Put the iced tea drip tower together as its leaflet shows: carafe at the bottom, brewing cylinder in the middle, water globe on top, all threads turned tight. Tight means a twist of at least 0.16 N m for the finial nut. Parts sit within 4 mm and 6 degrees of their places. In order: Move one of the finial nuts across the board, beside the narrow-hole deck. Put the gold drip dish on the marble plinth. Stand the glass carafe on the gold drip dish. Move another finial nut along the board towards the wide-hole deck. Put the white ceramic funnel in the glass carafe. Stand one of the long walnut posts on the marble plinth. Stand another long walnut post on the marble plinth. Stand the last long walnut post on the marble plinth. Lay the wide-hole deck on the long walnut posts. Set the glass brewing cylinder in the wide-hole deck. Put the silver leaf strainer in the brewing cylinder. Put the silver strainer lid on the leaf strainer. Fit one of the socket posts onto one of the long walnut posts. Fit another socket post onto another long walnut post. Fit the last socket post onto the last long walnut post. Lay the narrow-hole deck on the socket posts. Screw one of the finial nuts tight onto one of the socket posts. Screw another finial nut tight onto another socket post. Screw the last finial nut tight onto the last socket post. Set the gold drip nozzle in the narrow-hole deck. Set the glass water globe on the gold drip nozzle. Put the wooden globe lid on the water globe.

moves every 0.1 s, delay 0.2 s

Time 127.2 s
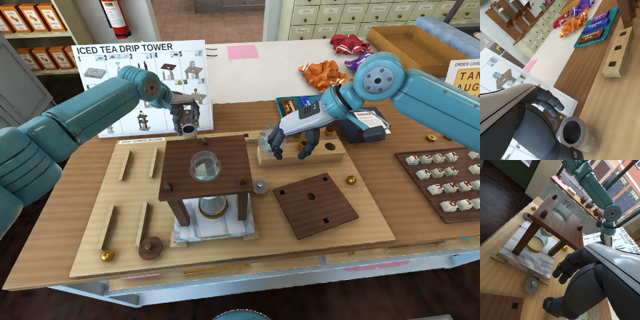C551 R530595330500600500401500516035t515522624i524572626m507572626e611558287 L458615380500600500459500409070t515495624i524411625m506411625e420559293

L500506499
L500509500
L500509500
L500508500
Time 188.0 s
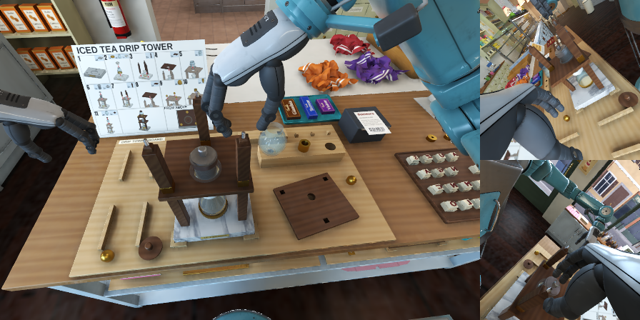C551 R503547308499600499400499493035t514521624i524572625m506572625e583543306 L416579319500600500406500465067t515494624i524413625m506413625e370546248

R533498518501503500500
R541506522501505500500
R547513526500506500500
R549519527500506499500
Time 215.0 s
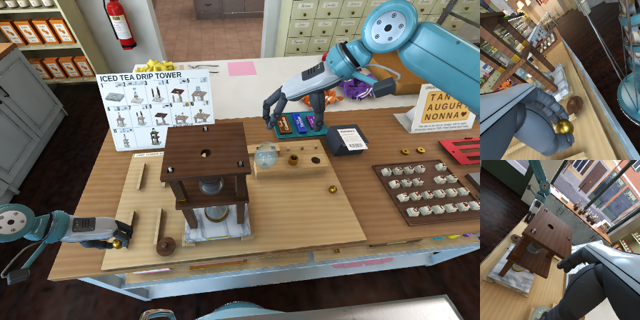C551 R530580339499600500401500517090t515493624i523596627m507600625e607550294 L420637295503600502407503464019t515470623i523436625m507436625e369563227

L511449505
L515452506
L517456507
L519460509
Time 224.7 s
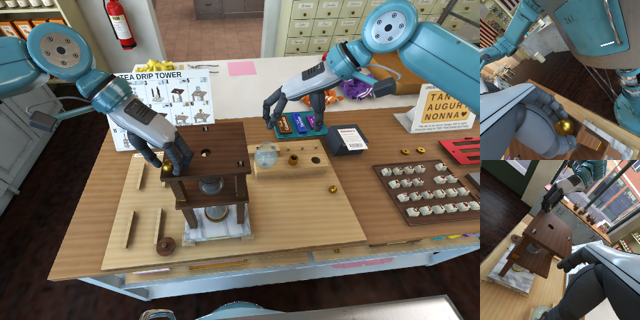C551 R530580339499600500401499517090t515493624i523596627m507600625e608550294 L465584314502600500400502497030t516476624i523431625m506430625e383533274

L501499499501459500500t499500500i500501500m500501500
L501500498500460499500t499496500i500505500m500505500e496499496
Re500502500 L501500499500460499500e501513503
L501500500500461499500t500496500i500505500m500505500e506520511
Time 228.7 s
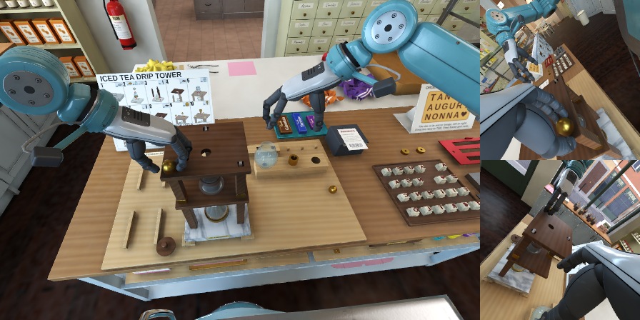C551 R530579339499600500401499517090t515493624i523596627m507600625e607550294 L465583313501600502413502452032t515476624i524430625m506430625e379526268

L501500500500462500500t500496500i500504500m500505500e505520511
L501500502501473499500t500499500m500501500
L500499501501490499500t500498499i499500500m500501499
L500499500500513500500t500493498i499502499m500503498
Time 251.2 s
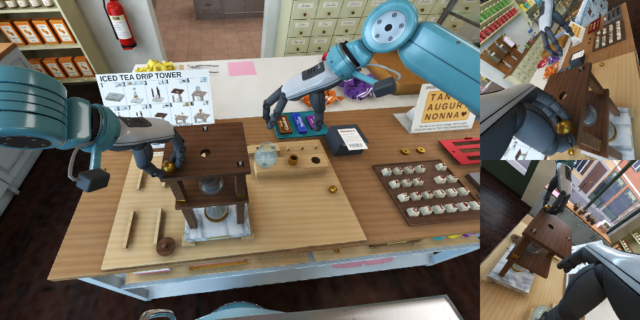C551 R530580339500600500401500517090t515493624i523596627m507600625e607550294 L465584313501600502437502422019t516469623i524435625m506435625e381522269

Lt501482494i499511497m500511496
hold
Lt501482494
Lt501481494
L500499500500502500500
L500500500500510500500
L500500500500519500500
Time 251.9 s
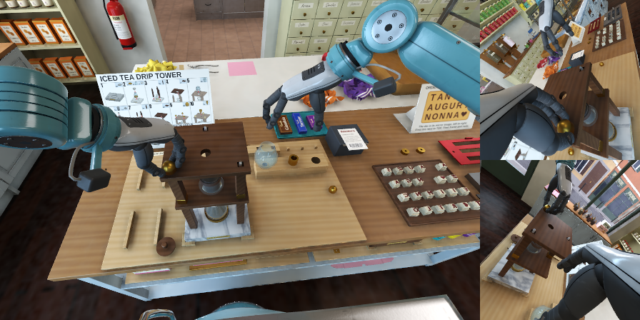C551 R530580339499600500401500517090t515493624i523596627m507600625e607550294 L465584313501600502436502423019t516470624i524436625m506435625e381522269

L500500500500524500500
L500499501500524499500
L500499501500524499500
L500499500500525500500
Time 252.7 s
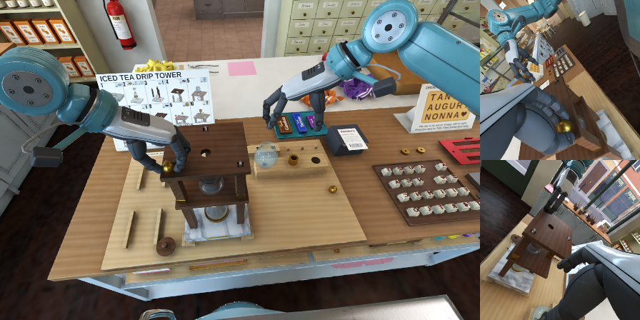C551 R530580339500600500401500517090t515493624i523596627m507600625e607550294 L465584313503600500402503480019t517469624i525436625m506436625e381527271

L500499500500525500500
L500500500500525500500t499481493m500508497
L501500500500524500500
L501500500500524500500
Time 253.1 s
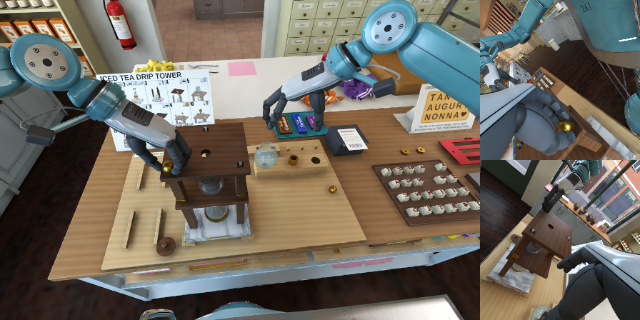C551 R530580339500600500401500517090t515493624i523596627m507600625e607550294 L465584313503600500401503516018t518469624i525436625m506436625e385531276

L500500500500525500500t496481493e516502516
L500500500500524500500
L501499500500518501500
L501499501500512501500
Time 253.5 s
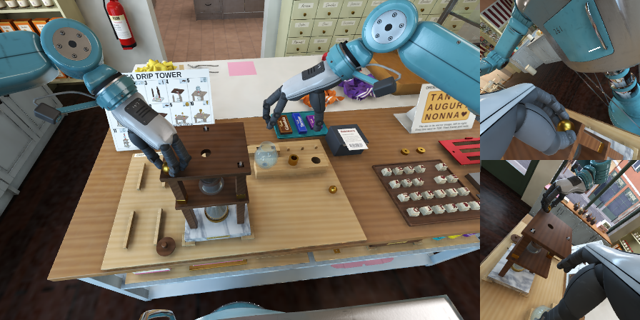C551 R530579339500600500401500517090t515493624i523596627m507600625e607550294 L465583313503600499413503549018t519469623i524437625m506435625e391532282

L501500501500509500500t495482494i498507498m500510496
L501500501501508500500
L501500501501508500500
L500500502500509501500t494482493i499505498
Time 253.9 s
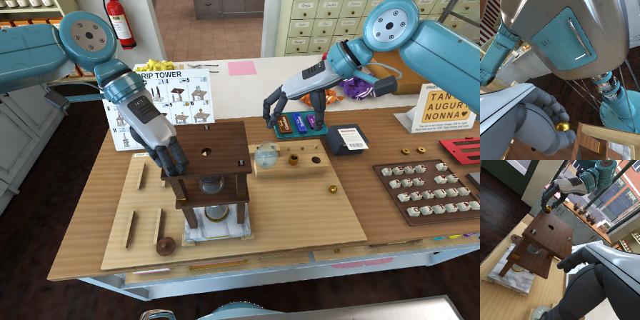C551 R530579339500600500401500517090t515493624i523596627m507600625e607550294 L465583313503600498423503564017t519468624i523439624m506435625e395533285

L501500502500514501500
L501500502501520500500e517498511
L502500502501524500500t493483494i500504499m500511496
L502500501501524500500
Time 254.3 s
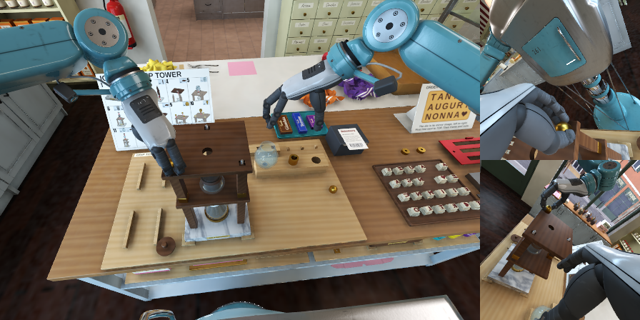C551 R530579339500600500401500517090t515493624i523596627m507600625e608550294 L465583313502600498437503577016t519467623i523439624m506434625e400533289

L502500501500518500500t493485495i500502500m499513495
L502499502500511501500
L503499501501508501500
L503499501501508500500t492489496i499503499
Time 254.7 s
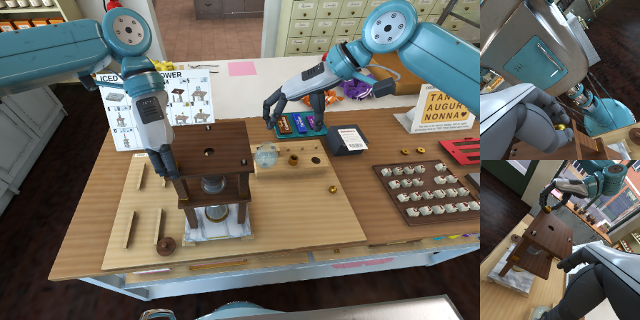C551 R530580339500600500401500517090t515493624i523596627m507600625e608550294 L465584314501600497460504591011t518464623i523442623m506434626e406534292

L502499501501508500500
L502500501501509500500e507496503
L503500501500515500500t492488495
L503500501500519500500
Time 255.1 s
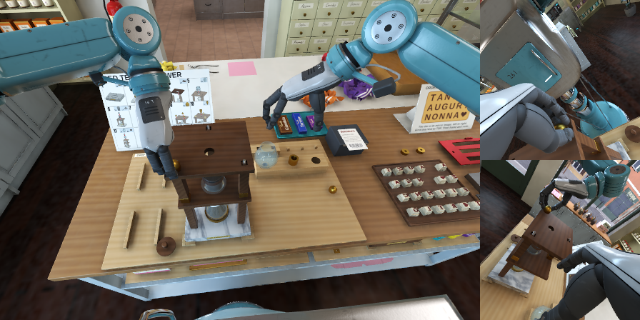C551 R530580339500600500401500517090t515493624i523596627m507600625e608550294 L465584314501600497471503596010t518464623i522444623m506435625e409534294

L504500501501513500500t491489495
L504499501501505500500
Lt491491496
Lt491492496
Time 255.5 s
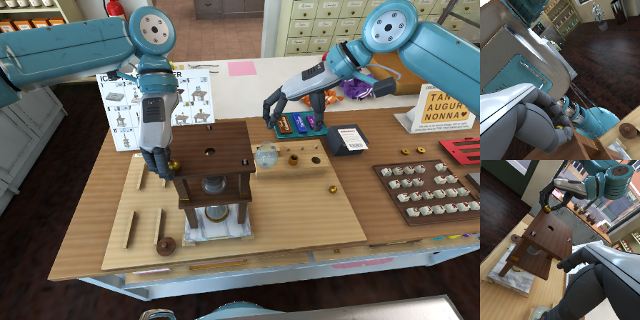C551 R530580339500600500401500517090t515493624i523596627m507600625e608550294 L464584314501600497490503599006t517462622i522445623m506436625e413533295

L501500500500500500500
hold
Lt492489496i500503500m500513495
hold
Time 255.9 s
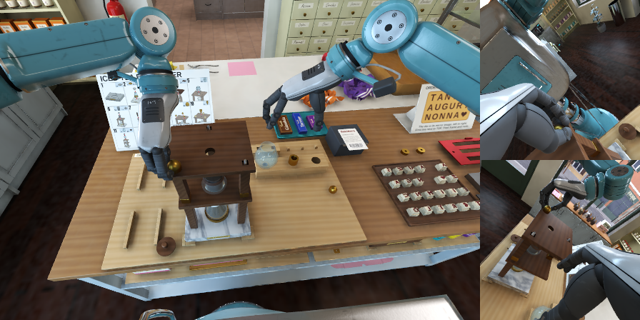C551 R530580339500600500401500517090t515493624i523596627m507600625e608550294 L464584313500600496490504599006t515462621i522445623m506437625e413534295

Lt495491497m500511496
Lt498497499i500499500m499504499
Lt500501500i500497500m499499500
Lt500501499i500496500m499498499
Lt499502499m499498499
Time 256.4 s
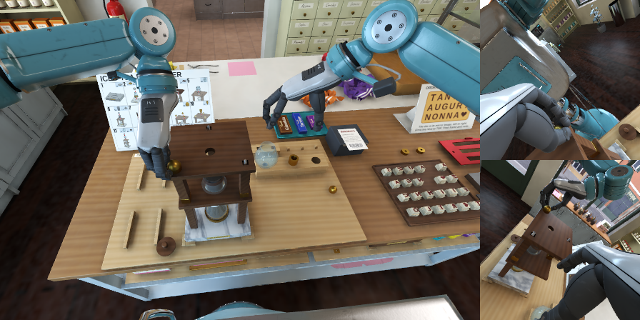C551 R530580339500600500401500517090t515493624i523596627m507600625e608550294 L464584313501600496491504599005t516462622i522447623m507437625e413534295

Lt498502499i500497500m500498499
Lt497505500i500494501m500496500
Lt496512502i501489502m500493500
Lt496515502i501489502
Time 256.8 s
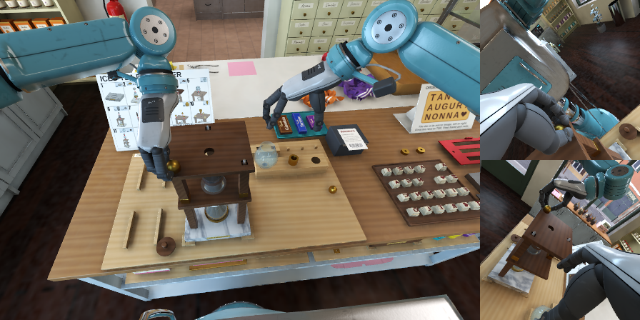C551 R530580339500600500401500517090t515493624i523596627m507600625e607550294 L464584313501600496491504599012t518465621i522443623m506433625e413534295

Lt497514502i501491501m500498500
Lt500505501i501495501
Lt501500501
Lt502497500
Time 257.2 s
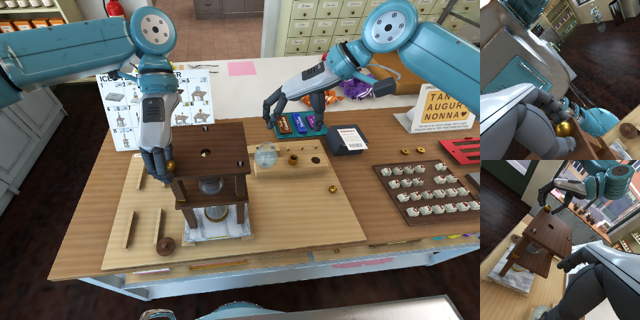C551 R530580339499600500401500517090t515493624i523596627m507600625e607550294 L464584313501600497490504599037t514481624i524429625m506428625e413534295

Lt501498500i500499500
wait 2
L501500500501478500500t500499500
L502500500501456500500t500494499i500503500m500502500e469500486
L500500500500447500500t500499500i500502500m500501500
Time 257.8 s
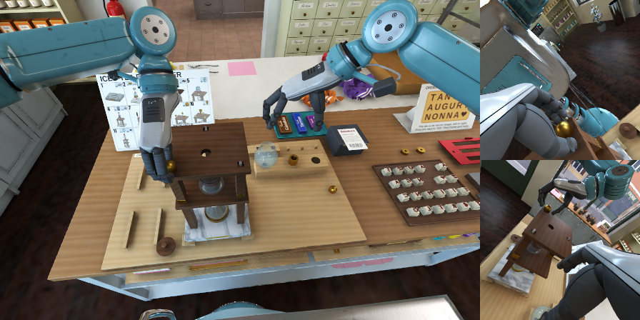C551 R530580339499600500401499517090t515493624i523596627m507600625e607550294 L465584314501600498478502598035t515478624i524428625m507428625e410534294

L499500500500447500500t500495500i500502500m500502500
L500500499500447499500t500502500i500499500m500500501e457497469
L500499499500446499500i500499500
L499499499500446499500e466488466
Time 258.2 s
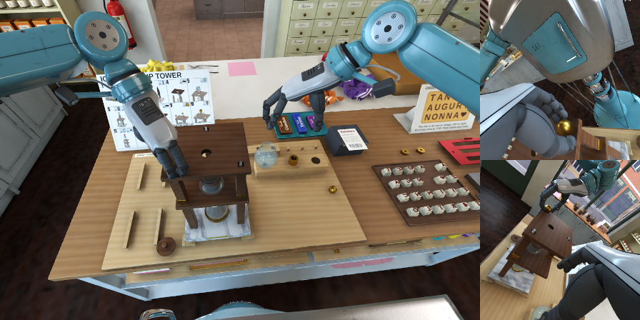C551 R530580339499600500401499517090t515493624i523596627m507600625e607550294 L465584314501600499416502555029t515474624i524430625m507430625e393533284

L499499499500447499500
L500499499500453499500e482480474
L501500499500460499500
L501500499500463499500
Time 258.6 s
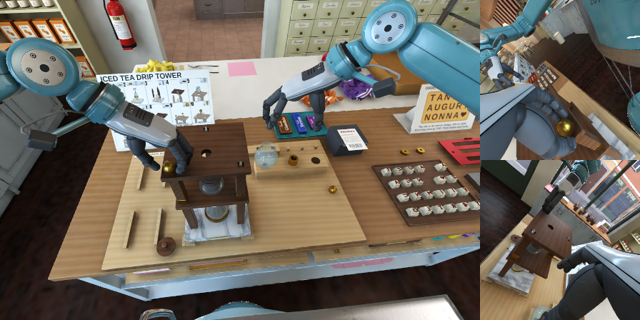C551 R530580339499600500401500517090t515493624i523596627m507600625e607550295 L465584314501600500402502482033t515477624i524429625m507429626e382527272

L500500499500464499500
L501500498500465500500e499498499
L501499499500468500500e501511505
L501499501501480499500
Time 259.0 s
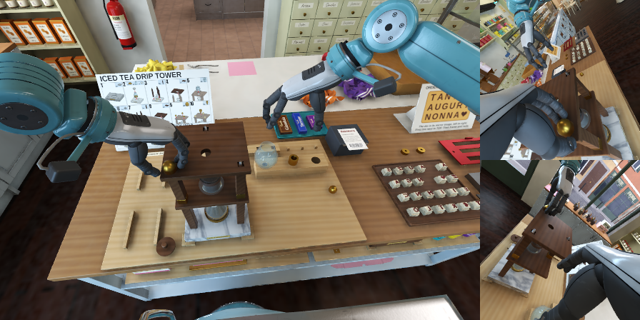C551 R530579339499600500401499517090t515493624i523596627m507600625e607550294 L465584313501600501424502435033t515477624i524429625m507429626e380522268

Lt500498500i500503500m500504499
L500500501500498500500t500492500i500508500m500510499
Lt500489500i500511500m500511499
L500500500i500505500m500499500
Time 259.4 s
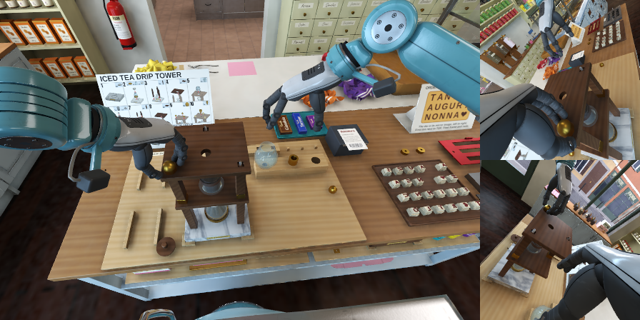C551 R530580339500600500401500517090t515493624i523596627m507600625e607550294 L465584313502600502437503422027t515475624i524433625m507433625e380525269

Lt501500500i499500500m500501500
Lt501488496i499505498m499508497
Lt502478492i498512496m499514495
Lt502479493
Lt502479493i498512496m500513495
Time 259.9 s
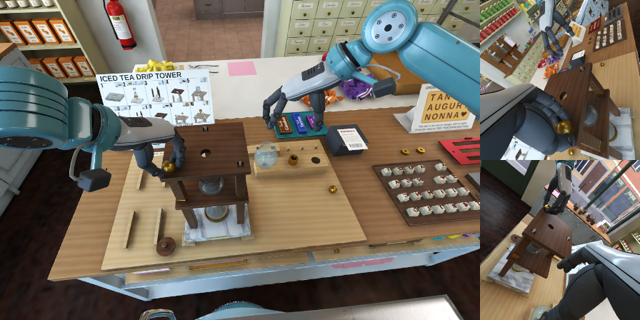C551 R530580339499600500401500517090t515493624i523596627m507600625e607550294 L465584313501600502437503422020t515471624i524436626m506436626e380524269

Li498512496
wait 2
L500500500500508500500
L500500500500515500500
L499500500500517500500
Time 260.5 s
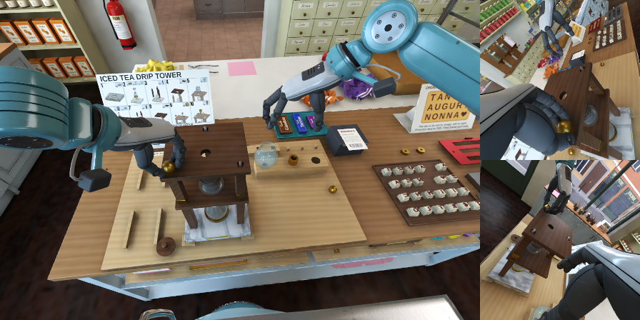C551 R530580339499600500401500517090t515493624i523596627m507600625e607550294 L465584313501600502434502425019t516470624i524437625m506437626e380525269

L499500500500518500500
L500499500500518500500t500477492i498512496
L500499500500518500500t499474490i498514495m499511495
L500499500500518499500t499471488i498516494m499511494
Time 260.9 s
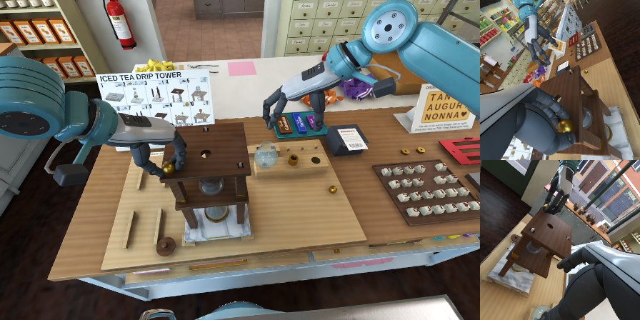C551 R530580339499600500401500517090t515493624i523596627m507600625e607550294 L465584313502600501417502444018t518471624i524437625m506440625e379525268

L500498500500518499500t499469487i497517494m500511494
L500498500500518500500t498470487
L501498500501517500500m500510495e503502506
L501498499501511500500t497470487
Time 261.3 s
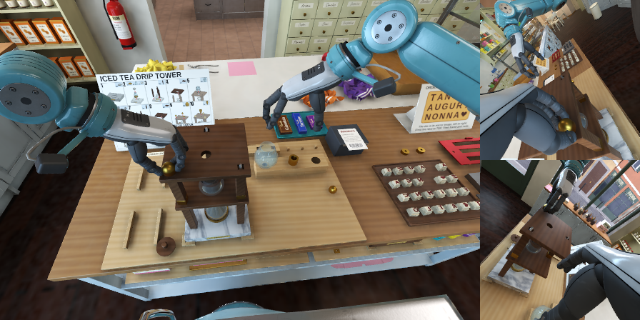C551 R530580339500600500401500517090t515493624i523596627m507600625e607550294 L465584313503600501406503467016t519470624i523436625m506441624e380528269

hold
hold
hold
Lt495470487m500509496
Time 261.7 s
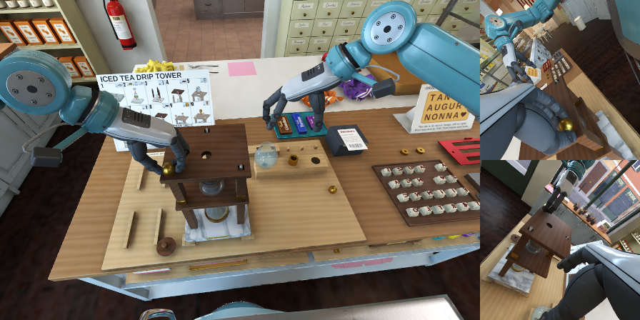C551 R530580339500600500401500517090t515493624i523596627m507600625e607550294 L465584313503600501403504476016t519470624i523435625m506441624e380529270

hold
L500498499
L500497499500501501500
hold
Lt495471488
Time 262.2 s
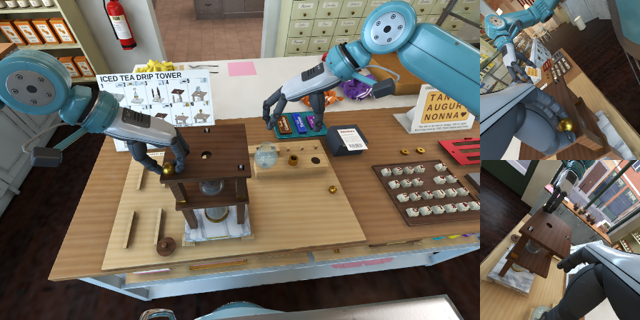C551 R530580339500600500401500517090t515493624i523596627m507600625e607550294 L465584313503600501403503476017t518470624i523435625m506441624e380529270

hold
hold
Lt497485495i500509497m500505498
Lt501500500i500501500m500501500
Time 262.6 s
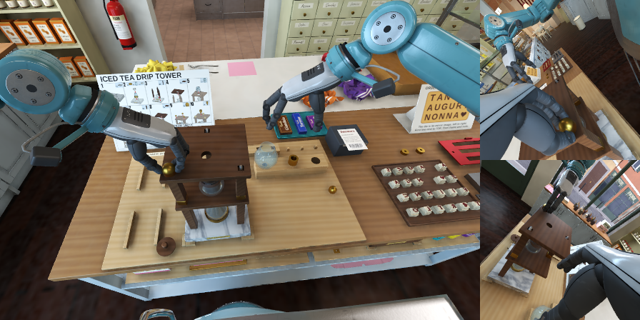C551 R530580339500600500401500517090t515493624i523596627m507600625e607550294 L465584313503600501403503476017t517470624i523435626m506441624e380528270

Lt500501500i500499500m500499500
Lt500501500i499499500m500498500
Lt500501500i499498500m500498500
Lt500502500i500498500m500497500
Lt499507500i500493500m500490500
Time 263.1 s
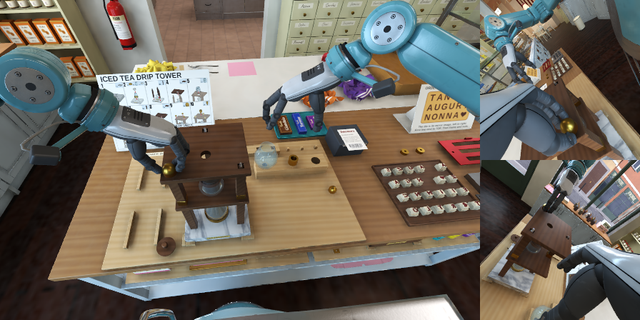C551 R530580339499600500401500517090t515493624i523596627m507600625e607551294 L465584313503600501403503476022t517473624i523433626m506438625e380528270

Lt498506500i501494500m500489500
Lt498504500i501498500m500491500
Lt499501500m500498500
Lt499500500
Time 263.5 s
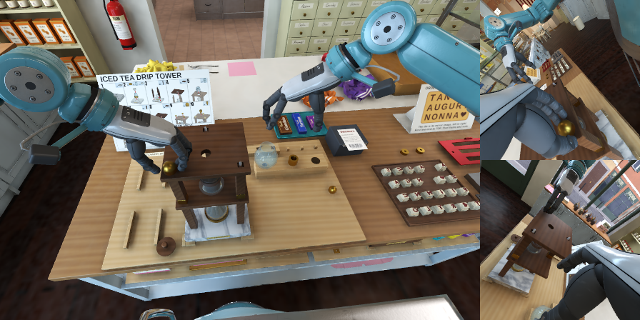C551 R530580339499600500401500517090t515493624i523596627m507600625e607551294 L465584313502600501403503477036t516478624i523427626m506428625e380528270

hold
Lm500501500
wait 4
L500501501
hold
L500501500
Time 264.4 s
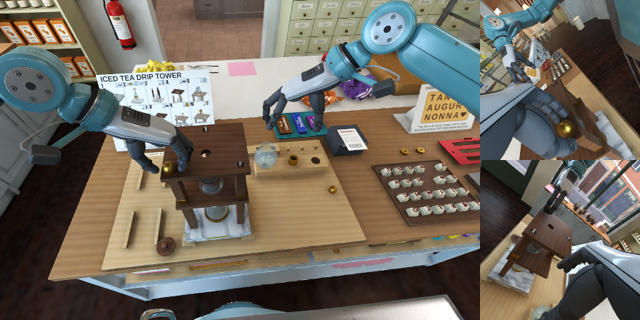C551 R530580339499600500401500517090t515493624i523596627m507600625e607551294 L465584314502600501403503477036t515479624i524428626m506428625e380528270

hold
hold
L500500500500484500500t500498500i500502499m500501500
L500500500499469500500t500496499i500504499
L500500499500464500500t500499500i500501500m500501500
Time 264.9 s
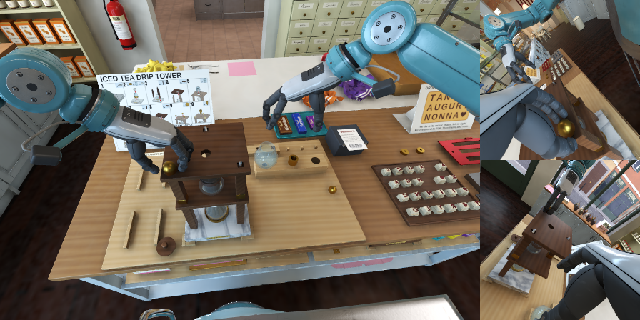C551 R530580339499600500401500517090t515493624i523596627m507600625e607550294 L465584313502600501405502468035t515478624i524429626m506428625e380527270

L500500499500463500500t500497500i500502500m500501500e499499499
L501499500500468500500t500501500i500499500
L501499501500481499500
Lt500497500i500504500m500504500
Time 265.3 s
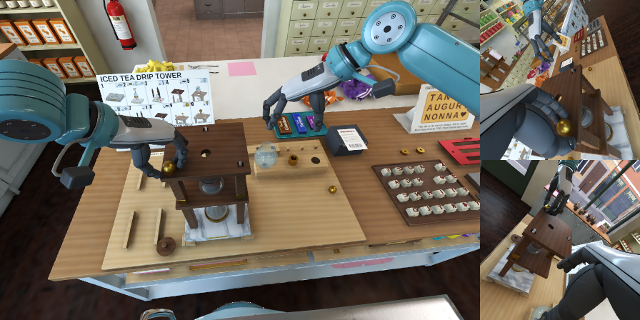C551 R530580339499600500401500517090t515493624i523596627m507600625e607550294 L465584313501600502435502424031t515476624i524430625m506430625e380525269

Lt500490500i500510500m500509500
Lt500498500i500501500m500501500
Lt501489497i499504498m500504498
Lt502478492i498510496m500509496
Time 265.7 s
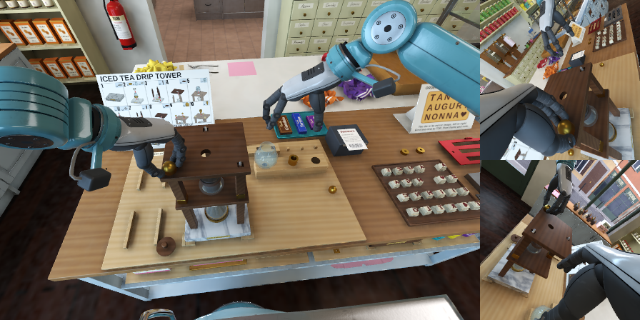C551 R530580339499600500401500517090t515493624i523596627m507600625e607550294 L465584313502600502437502422021t516470624i523435625m506435624e380526269

Lt503471488i498515495m499514494
hold
Li498515495m500513495
hold
hold
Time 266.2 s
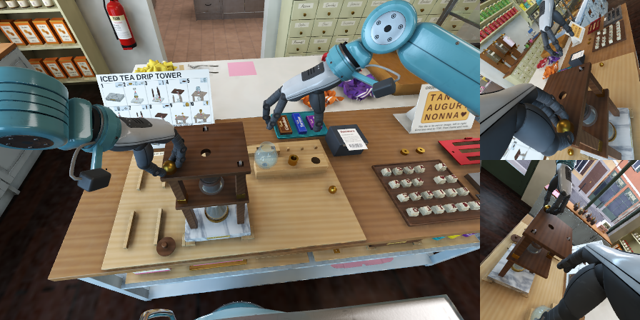C551 R530580339499600500401500517090t515493624i523596627m507600625e607550294 L465584313502600502437502422018t516469623i524436625m506435624e380526269

L500500500500507500500
L500500500500514500500
L500500500500517500500
L500500500500517500500
L500500500500517500500
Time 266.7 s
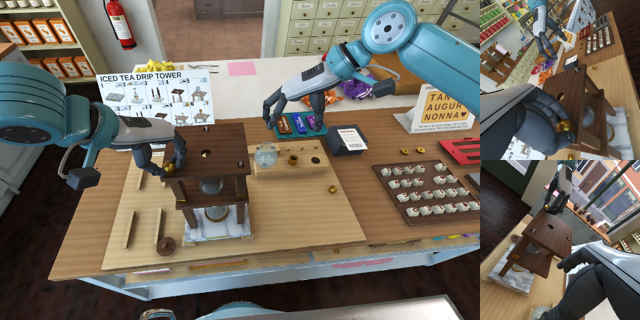C551 R530580339500600500401500517090t515493624i523596627m507600625e607550294 L465584313502600502423502436018t519469623i524435625m506436624e379526268

L500499500500517500500t498473489
L500499500500518500500
L501499500500517499500t495473489
L501499500500511499500
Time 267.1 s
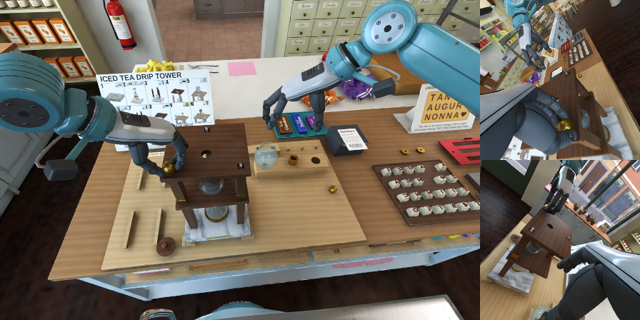C551 R530580339500600500401500517090t515493624i523596627m507600625e607550294 L465584313502600501411502454017t521469623i524435625m506438624e379527268

Lt494473489i498516495m500509496
hold
hold
Lt496486496i499509498m500505498
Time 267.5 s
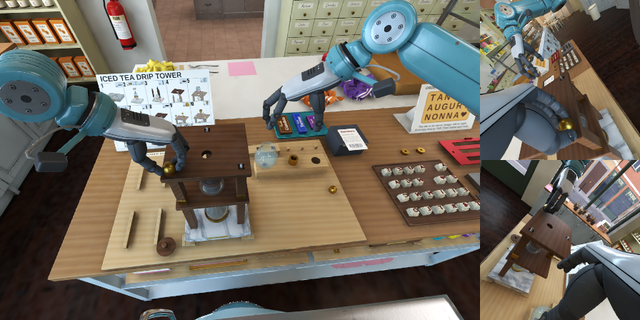C551 R530580339500600500401500517090t515493624i523596627m507600625e607550294 L465584314503600501407503462017t520469623i524434625m506439624e379528269

Lt501500500i499500500m500501500
Lt501501500i500499500m500499500
Lt500501500i500498500m500498500
Lt499501500i500498500m500497500
Lt499502500i500498500m500497500
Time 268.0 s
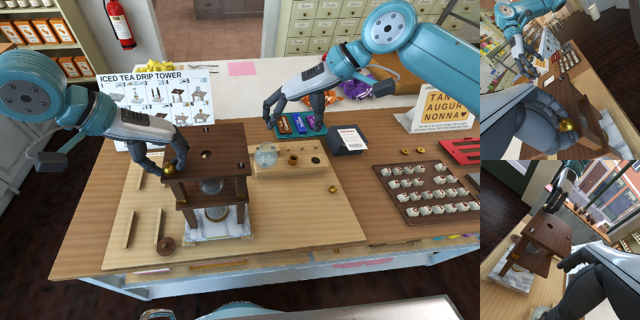C551 R530580339499600500401500517090t515493624i523596627m507600625e607550294 L465584313503600501407503463022t522472624i524432625m506437624e379528269

Lt497506500i500496500m500493500
Lt496506500i500497500m500492501
Lt496504500
Lm500498501
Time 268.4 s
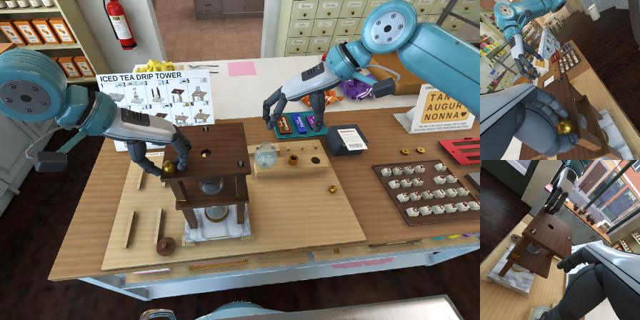C551 R530580339499600500401500517090t515493624i523596627m507600625e607550294 L465584313503600501407503463032t519476624i524429625m506430624e379528269

Lt498501501
hold
Lt499500500
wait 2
L500494500e501493499
L500486500500500501500
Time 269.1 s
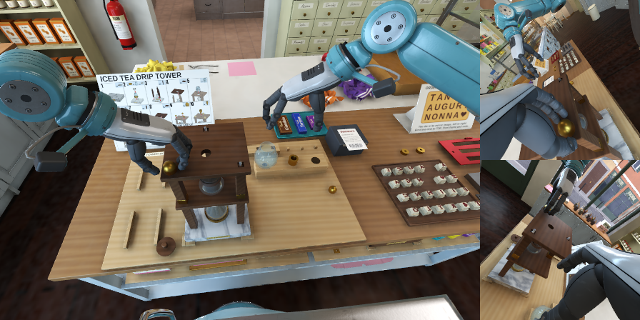C551 R530580339499600500401500517090t515493624i523596627m507600625e607550294 L465584313503600501407503463035t515478624i524428626m506428625e379528269

L500478501
L499473504500499500500t500503500i500497500m500497500
L497476510500498500500t500504500i500496500m500496500
L494482517500497500500
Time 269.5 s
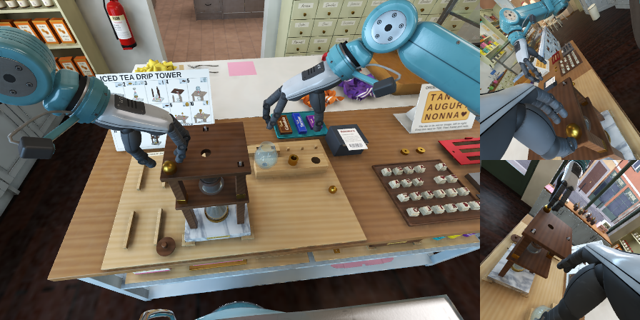C551 R530580339499600500401500517090t515493624i523596627m507600625e607550294 L464574315502600501408503462038t515479624i524427626m506426625e380524268

L492489527500497500500
L490496536500496500500
L487502544500495500500e511501514
L486507548500494500500
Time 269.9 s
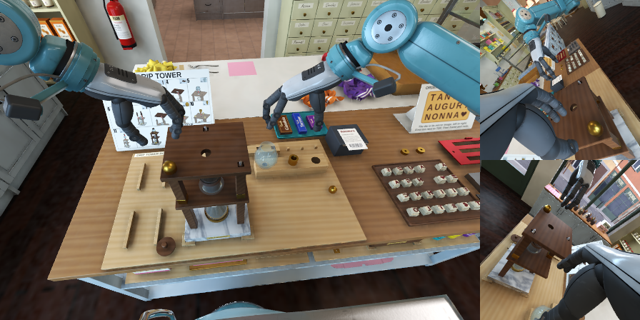C551 R530580339500600500401500517090t515493624i523596627m507600625e607550294 L461570327502600501410502457043t515482624i524424626m506424625e382523271

L486510545501494500500
L488514538501495500500
L490517533501495500500
L491520530501495500500
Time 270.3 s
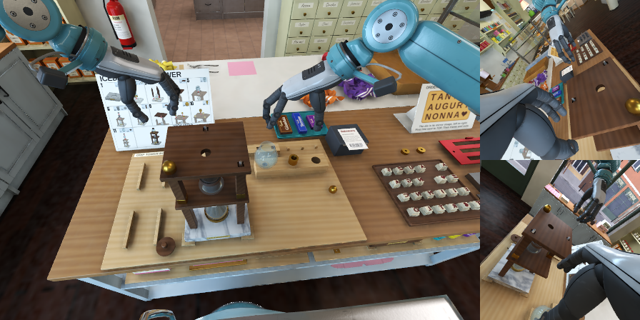C551 R530579339500600500401500517090t515493624i523596627m507600625e607550294 L455574345503600501413503450043t515482624i524424626m506424625e388526278

L492524527501495500500e511509512
L493529525501494500500
L494533521501494500500
L495537517500494501500
